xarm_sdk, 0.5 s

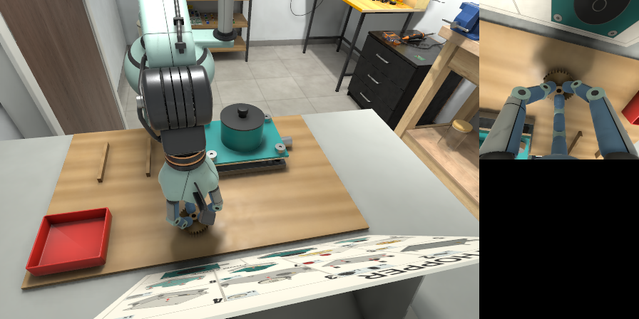R 626 71 36, 1 0 -100, -24 -97 0, 13, tips 0 -14 147, 12 8 147, -12 8 146. Base. Camera 916 94 470, -69 14 -71, 15 99 5
arm.set_servo_cartesian([626.5, 71.4, 36.3, -179.8, -0.4, -13.8])
arm.set_gripper_position(77)
arm.move_thumb(0.0, -14.3, 146.8)
arm.move_index(12.2, 7.7, 146.8)
arm.move_middle(-12.4, 7.5, 146.3)
base.move(0.0, 0.0, 0.0)

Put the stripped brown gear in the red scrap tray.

arm.set_servo_cartesian([634.3, -7.0, 91.0, -179.8, -0.4, -13.8])
arm.set_gripper_position(0)
arm.move_thumb(0.0, -7.8, 144.0)
arm.move_index(5.4, 3.0, 142.9)
arm.move_middle(-6.0, 3.7, 142.8)
